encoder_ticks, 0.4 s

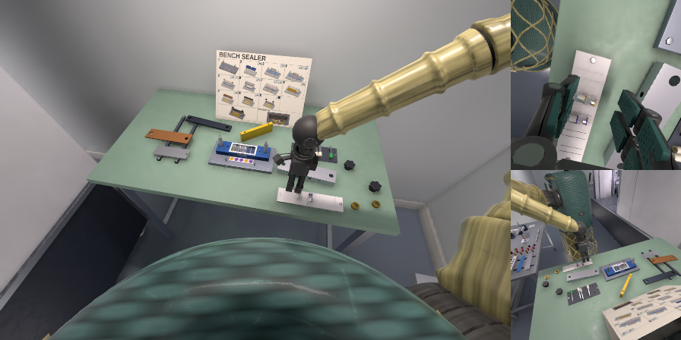R joints 126 39 36 135 -89 -50 9, 510 -164 88, 0 1 -100, 96 -27 0, 52. Torso joints 715. Base. Head -3 54. Camera 123 -5 694, 59 -3 -81, -5 -100 0
3476,2486,2460,3583,1034,1476,2147,52,715,0,0,2048,2012,2661

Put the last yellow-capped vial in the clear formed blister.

3460,2495,2437,3599,981,1483,2182,52,716,0,0,2048,2012,2661
